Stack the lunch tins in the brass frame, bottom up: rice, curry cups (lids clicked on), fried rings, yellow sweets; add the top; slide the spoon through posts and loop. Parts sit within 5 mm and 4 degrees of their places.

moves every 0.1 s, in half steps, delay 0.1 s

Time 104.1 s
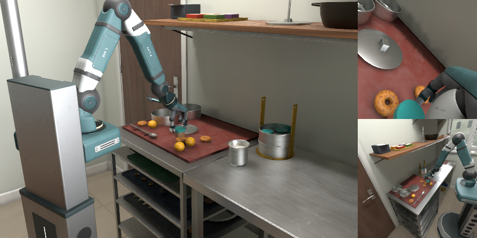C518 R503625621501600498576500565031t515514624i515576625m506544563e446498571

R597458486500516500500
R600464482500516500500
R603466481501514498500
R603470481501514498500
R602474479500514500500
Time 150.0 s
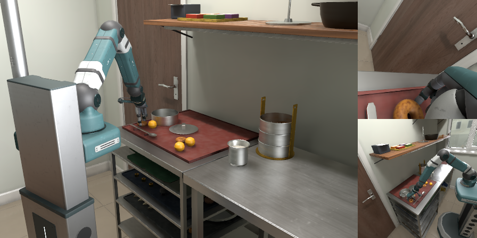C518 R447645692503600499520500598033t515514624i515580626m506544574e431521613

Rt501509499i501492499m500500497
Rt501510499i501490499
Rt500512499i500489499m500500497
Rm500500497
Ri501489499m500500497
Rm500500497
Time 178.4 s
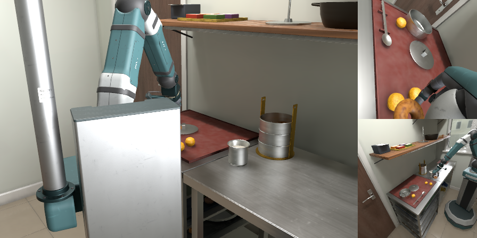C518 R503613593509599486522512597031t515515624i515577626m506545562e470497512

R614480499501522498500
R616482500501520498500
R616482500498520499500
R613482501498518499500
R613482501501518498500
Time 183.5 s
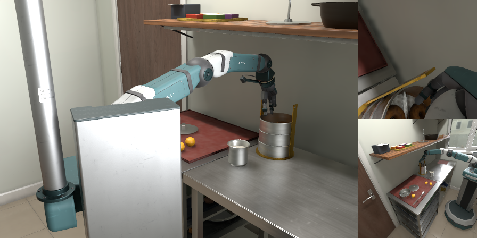C518 R594607610502598481557515581034t515513624i515580626m506544574e515549533

Re500528500
Re500534500
Re502540501
R500500500e502540501
Re501536503
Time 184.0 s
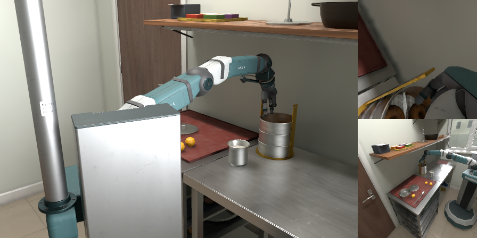C518 R594607610502598481557515581034t515513624i515580626m506544574e515558533

R500502500e502526501
Re500516500
hold
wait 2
Ri500501500m500500501
Rt500495501i501507501m499501509
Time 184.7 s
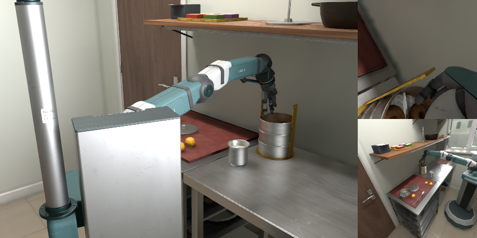C518 R594607610502598481557515581034t515513624i515580626m506544574e516562534

Rt500486501i503516501m498512533
Rt500479499i505521499m498541547
Rt500480498i505517498m499554540
Ri504510498m500549520
Rm500529504
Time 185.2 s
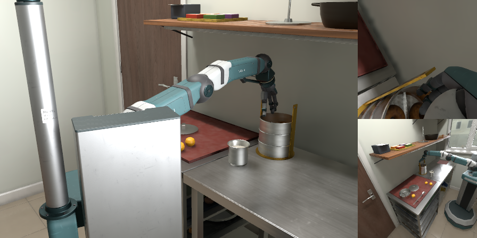C518 R594607610502598481557515581088t515491624i520603625m504586624e516562534

Rm500513500
Ri500501500m500506499
hold
hold
R488492486502502501500t500515501i500490501m500489500
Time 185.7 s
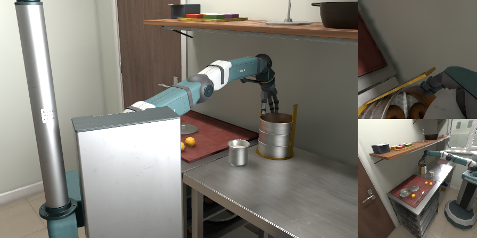C518 R594607610502598481557515581096t515488623i521605624m504606625e516562534

R475486469502504501500t500516501i500488501m500488500
R454478455504504499500t500515501i500487500m500488500
R435482454504504501500t500512500i500490500m500488500
R415488464504502501500t500513500i500489500m500488500
R402496477504498501500t500513500i500488500m500488500
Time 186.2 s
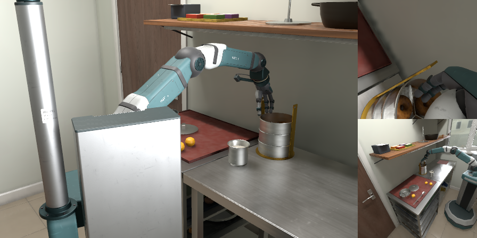C518 R583603601501599484560512579067t515507625i521589626m504590625e503530523

R395504493503494503500t500511500i500489500m500488500
R394510508501492503500t500509500i500488500m500488500
R396514521501490503500t500509500i500488500m500488500
R396518527503490503500t500509500i500487500m500488500
R397518532503488503500t500510500i500494500m500489500
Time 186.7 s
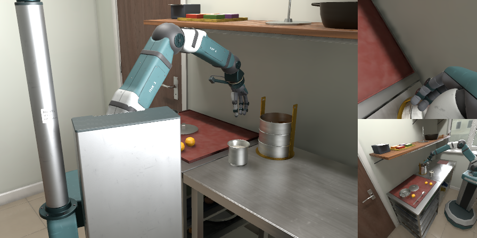C518 R556605602501599488554510584032t515523625i521570626m504571625e489518518

R398518536503488503500t500503500i500494500m500495500
R398520540503486503500t500504500m500496500
R400522541503486503500t501504498i500494498m500498499
R400522543503486503500t500502500i500498500m500498500
R400520543503486503500t501505498i500496499m500498499
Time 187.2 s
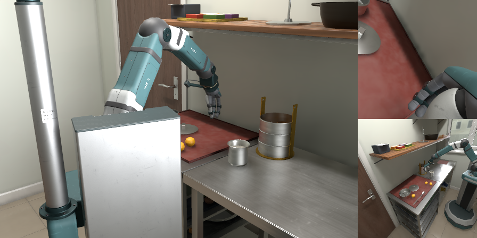C518 R527611613501600491542508590014t515532624i521560625m504562625e480516521

R399520545503486503500t501511497i499493498m500496499
R401522545503486503500t500500501i500501500m499500500
R401522545503486503500m500501501
R401522545503486503500
R402520548505486504500
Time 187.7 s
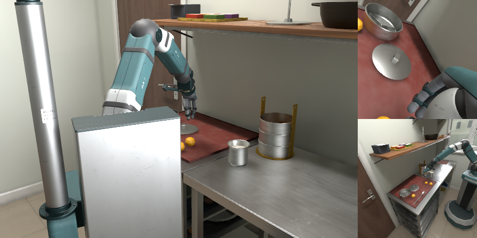C518 R504616624500600493531506595012t515534624i521560625m504561625e472518527

R403520546505486504500t500499500
R403518546503486503500
R401520545503488503500
R400518547505488504500
R401516545503488503500
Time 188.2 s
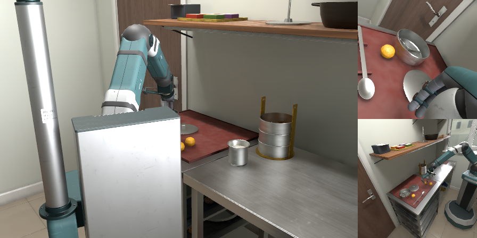C518 R478621636498600496518504598014t515532625i521561625m504562625e465523535

R402514544503488503500
R400514543503490505500
R398512540504490506500
R399510539505490504500
R402506535503490505500
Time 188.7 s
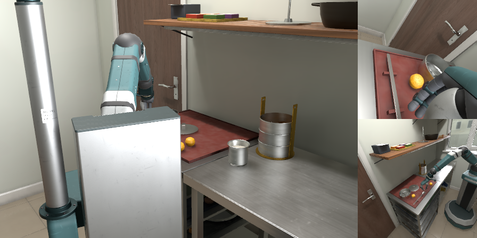C518 R452625648494600499508502600014t515532625i521561625m504562625e455531543

R408500529503492505500
R425498522503494505500
R445498514503496503500
R468498507
R487500502
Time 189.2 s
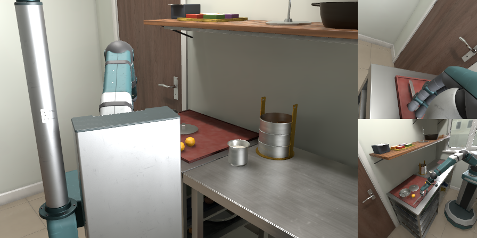C518 R433625655491600500502500600014t515532625i521561625m504562625e449535546

hold
hold
R498500499500500500500
B500500507
B500500523
R498500499 B500500541
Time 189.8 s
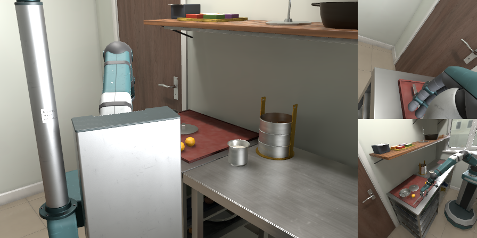C518 R430625654491600500500500600014t515532625i521561625m504562625e446535546

R496498499 B500500555
B500500562
R500500500 B500500561
B500500554
B500500540
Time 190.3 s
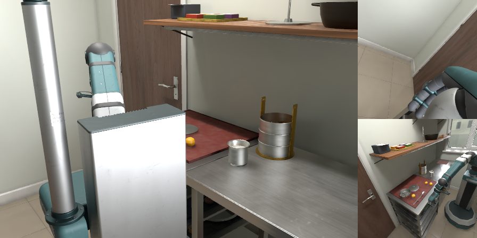C518 R387625642491600498478500598014t515532625i521561625m504562625e429535541

B500500521
R504500501 B504500506
R504500501 B513500499
B526500499
B538500500
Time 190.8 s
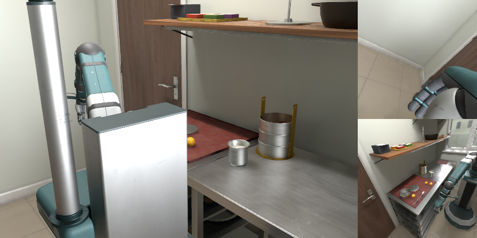C518 R379625642491600498474500597014t515532625i521561625m504562625e423535544

B549500500
B556500500
B561500500
B564500500
B563500500
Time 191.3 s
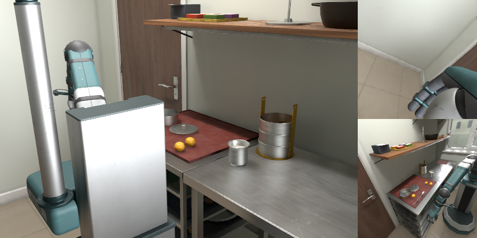C518 R361625665491600498474500597014t515532625i521561625m504562625e405535568

B559500500
B553500500
B544500500
B532500500
B519500500
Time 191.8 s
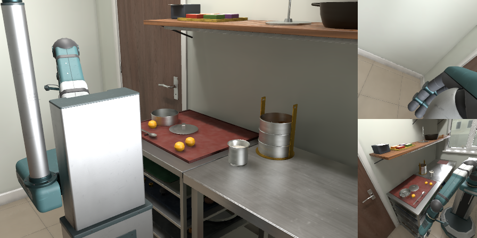C518 R344626687491600497474500597014t515532625i521561625m504562625e389535588

B507500499
B501500492
B499500480
R501500503 B500500466
B500500454
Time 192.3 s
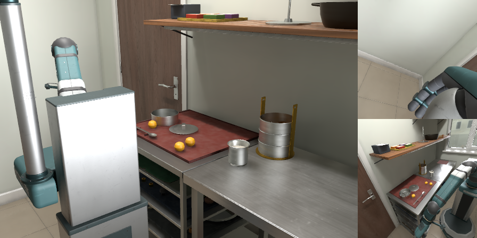C518 R349625692491600498478500598014t515532625i521561625m504562625e392535592

R502500501 B500500444
R502500501 B500500436
B500500430
R502500501 B500500425
B500500423
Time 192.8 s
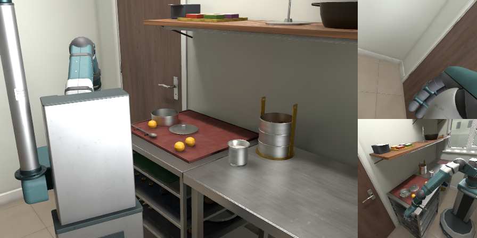C518 R392625705491600500501500600014t515532625i521561625m504562625e412535597

B500500423
B500500424
B500500428
B500500436
B500500444
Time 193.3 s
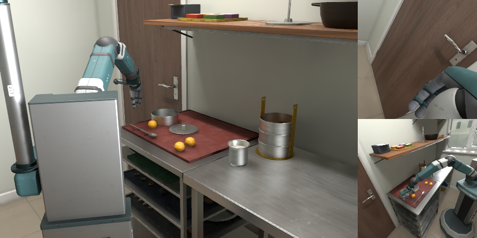C518 R446625706491600502528500596014t515532625i521561625m504562625e434535597

B500500454
R498500499 B500500465
B500500477
hold
R497500501
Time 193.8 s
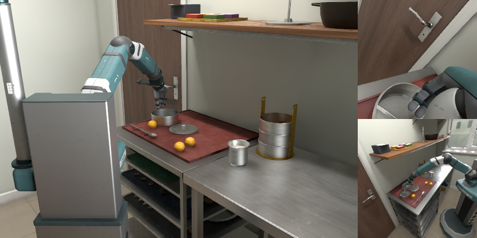C518 R472625701492600504541500591014t515532625i521561625m504562625e444535595

hold
hold
hold
R504510514
R506520525
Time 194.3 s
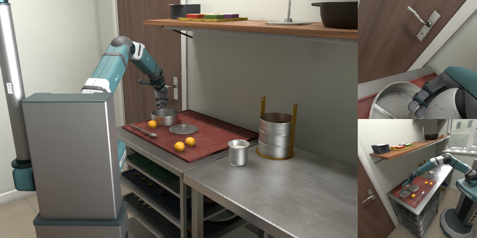C518 R471625701492600504541500591014t515532625i521561625m504562625e444537596

R509526530
R508520526
R504512514
R501504504
hold
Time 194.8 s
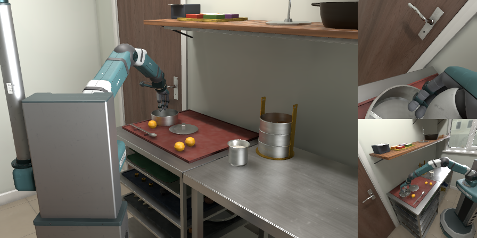C518 R473630707491600503541500591014t515532625i521561625m504562625e445544600

hold
hold
hold
R503500499
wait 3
R498518499
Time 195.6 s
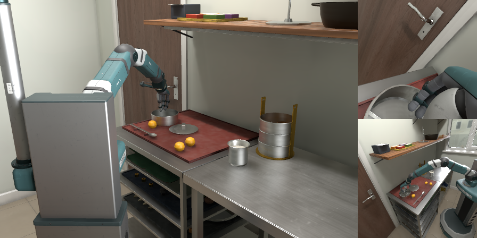C518 R473630707492600504541500591014t515532625i521561625m504562625e445543600

R498538499
R499554502
R499558502
R500552500
R500538500
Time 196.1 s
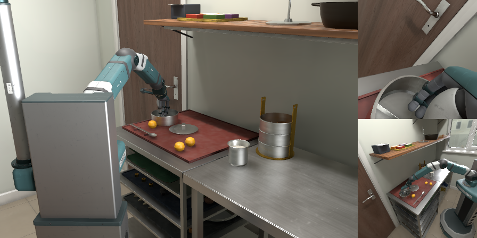C518 R473643707491600503541500591014t515532625i521561625m504562625e446550603

R500520500
hold
hold
Rt500506500i500496500m500495500
hold
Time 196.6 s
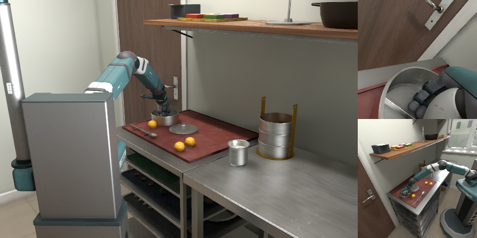C518 R473645707492600504541500591013t515533625i521561625m504561625e446551603

Rt500506500i500496500
Rt500505500i500495500m500495500
Rt500505500
Ri500495500m500496501
Rt500503499i500497500m499500500
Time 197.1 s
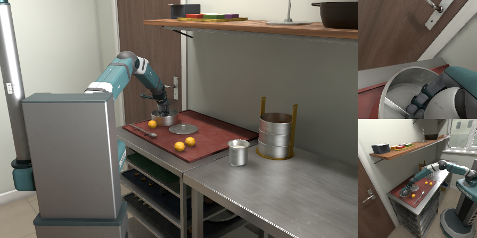C518 R473645707492600504541500591000t515539625i521554625m504554625e446551603

R500504500t501514495i499493497m500497498
Rt503525489i499487494m500493496
Rt504532484i498483491m501490495
hold
Ri497483491m501490495
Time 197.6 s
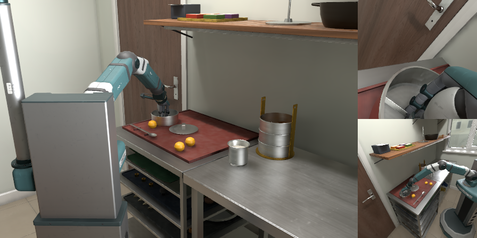C518 R473646707492600504541500591000t516541624i525551625m505553624e446551603

hold
hold
R500486500
R501468498
R510448489500502500500
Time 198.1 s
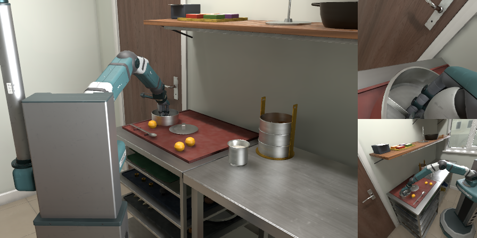C518 R473642707492600503541500591000t515542624i520552625m505553625e446549603

R521438475500504500500
R535434459500506500500
R544434443501508498500
R552436431501510498500
R554440425498510499500
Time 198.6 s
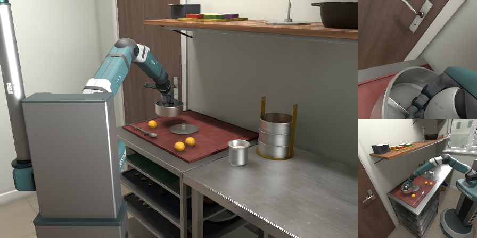C518 R484625693493600505548499588000t515542624i520552625m505553625e448534592

R555444421498512499500
R556448419498512499500
R557452416498512499500
R558456414498512499500
R558458414498514499500
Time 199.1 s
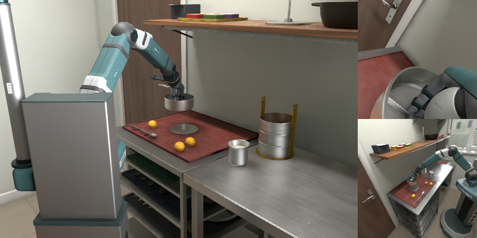C518 R496613673494600505557499582000t515542624i520552625m505553625e449519576

R558460414498514499500
R558464412498516499500
R559466410498516499500
R561468409498516499500
R563470409498518499500
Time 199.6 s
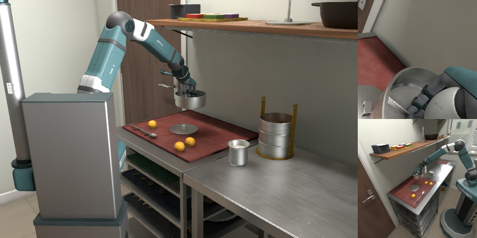C518 R511604650496600505568499573000t515542624i520552625m505553625e448511562

R565474410498518499500
R567476410498518499500
R569480411498520499500
R573480412498520499500
R575484413498520499500
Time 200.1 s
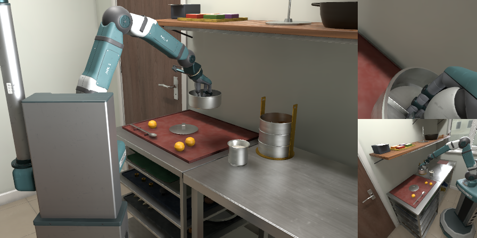C518 R527598627497600505580500560000t515542624i520552625m505553625e449507551

R578488416498520499500
R583494420498520499500
R588498424498518499500
R593500434498518499500
R597506441498516499500
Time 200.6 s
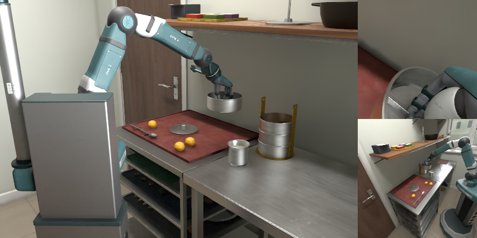C518 R551596606497600504590500543000t515542624i520552625m505553625e456509548

R602512453499514497500
R607516463499512497500
R607522476498510499500
R605524488501508498500
R595524498501506498500
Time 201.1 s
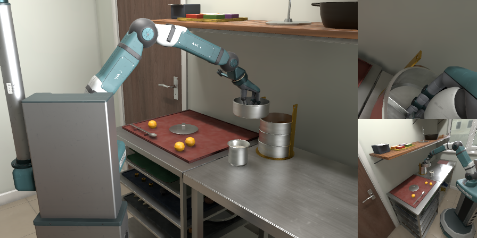C518 R576601600498600504594501535000t515542624i520552625m505553625e474521551

R581522503t506530485m500489494
R564518504499502497500
R545512504
R524506504
hold
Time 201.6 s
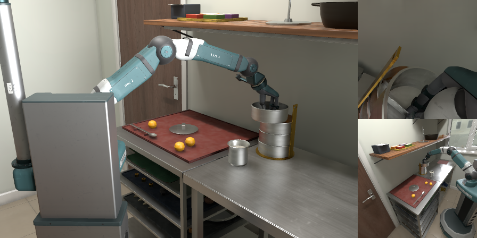C518 R591605601498600503594501533000t515542624i520552625m506553625e486533554

hold
hold
hold
R511498510503502499500
R523498520505504497500
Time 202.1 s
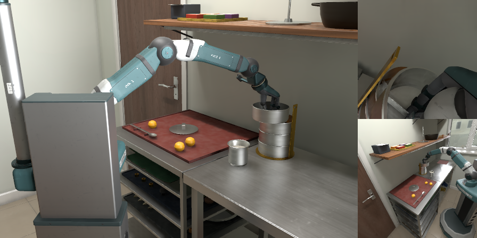C518 R592605601499600504595500532000t515542624i520552625m506553625e486534554

R532498530
R536498533503502499500
R534500530504502499500
R530500524504504499500
R519500513506508500500
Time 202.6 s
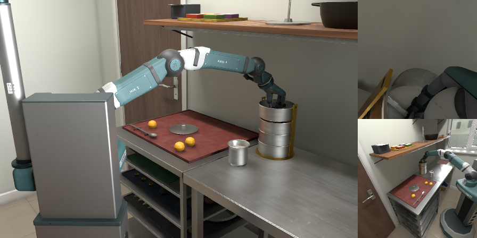C518 R601605609499600508595498530000t515542624i520552625m506553625e493547558

R510500503510512501500
R503500497510514501500
R501502496510514501500
R503506499508512501500
R501512498506508502500
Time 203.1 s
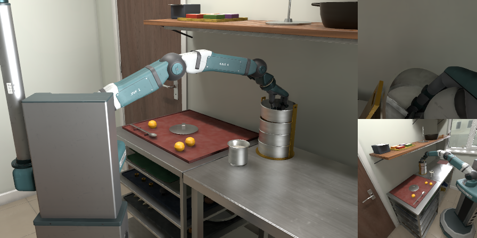C518 R602606610499599516598498519000t515542624i520552625m506553624e494547558

R501516498
R501514498
hold
R498504499
hold
hold
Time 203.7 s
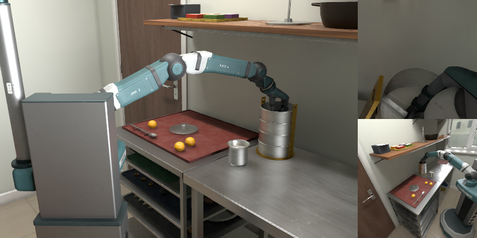C518 R602608609499598517598497517000t516542624i520552625m506552624e494548558

R501504498500502500500
hold
R504504501
R504504506500500500500
R499502502i500484492m499490495
R492502498
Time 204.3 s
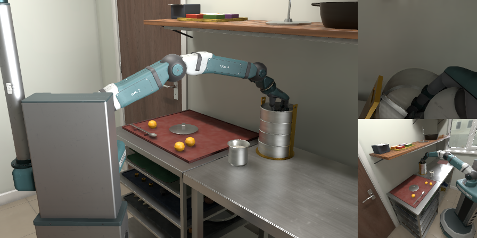C518 R603609609500598518598497517000t516541624i519552624m505552624e494548558

R496502501
R500504506i503481490m500492496
hold
R500502500
Rt504531484i500483492m501494497
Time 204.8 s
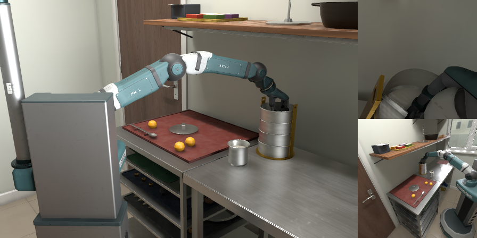C518 R602609609499598518598497517000t516541624i520552624m503552623e494548558

hold
Ri499485493
Ri497486494
hold
R501494503
R501488503498498499500t503530485i497484492m501493497
R499488504498496499500
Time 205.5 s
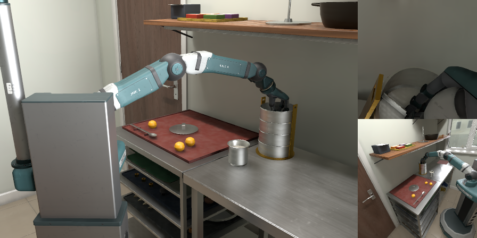C518 R603608609499598518598498517000t516542624i522553625m503553624e494548558

R497490501496496499500
R500494500496494499500i500481490m501492496
R502498501496494499500
R500506500
R498514499498498499500i498482492
